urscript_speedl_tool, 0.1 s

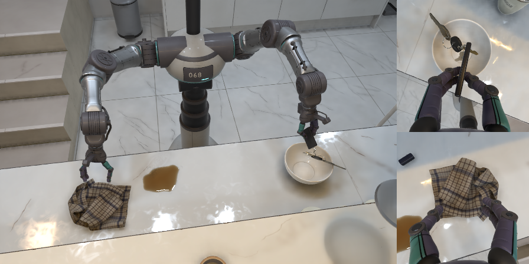R -290 761 437, -9 88 -46, -100 -6 7, 54, tips 0 -33 96, 8 32 97, -8 32 97. L 328 712 555, 14 95 -28, -88 -1 -47, 1, tips 0 5 95, 8 -6 97, -8 -8 96. Camera 863, 0 78 62, 100 0 0

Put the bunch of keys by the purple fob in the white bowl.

speedl(in_tool([0.000, 0.000, 0.000, 0.00, 0.00, 0.00]), a=5) # right
rq_move(89) # right
set_thumb([0.000, 0.000, 0.000]) # right
set_index([0.000, 0.000, 0.000]) # right
set_middle([0.000, 0.000, 0.000]) # right
speedl(in_tool([-0.027, 0.040, 0.055, 0.07, -0.10, -0.02]), a=5) # left
rq_move(255) # left
set_thumb([0.000, 0.000, 0.000]) # left
set_index([0.000, 0.000, 0.000]) # left
set_middle([0.000, 0.000, 0.000]) # left
